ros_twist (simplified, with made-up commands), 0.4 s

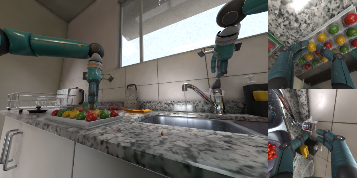R 717 -111 372, 82 0 -57, 57 -1 82, 21, tips 0 -20 145, 12 19 147, -12 19 147. L 406 370 221, 0 0 -100, -63 -78 0, 20, tips 0 19 146, 12 -17 146, -12 -18 146. Base. Head 29 -9. Camera 165 41 228, 86 48 15, 49 -87 0

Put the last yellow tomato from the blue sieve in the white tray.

right_twist: {linear: {x: 0.000, y: 0.000, z: 0.000}, angular: {x: 0.00, y: 0.00, z: 0.00}}
right_gripper: {position: 0.022}
right_thumb: {thumb_x: 0.000, thumb_y: 0.000, thumb_z: 0.000}
right_index: {index_x: 0.000, index_y: 0.000, index_z: 0.000}
right_middle: {middle_x: 0.000, middle_y: 0.000, middle_z: 0.000}
left_twist: {linear: {x: -0.001, y: 0.001, z: -0.040}, angular: {x: 0.00, y: 0.01, z: -0.01}}
left_gripper: {position: 0.005}
left_thumb: {thumb_x: 0.000, thumb_y: 0.015, thumb_z: 0.005}
left_index: {index_x: 0.000, index_y: -0.010, index_z: 0.001}
left_middle: {middle_x: 0.000, middle_y: -0.012, middle_z: 0.003}
cmd_vel: {linear: {x: 0.000, y: 0.000}, angular: {z: 0.000}}
head: {pan: 0.00, tilt: 0.00}
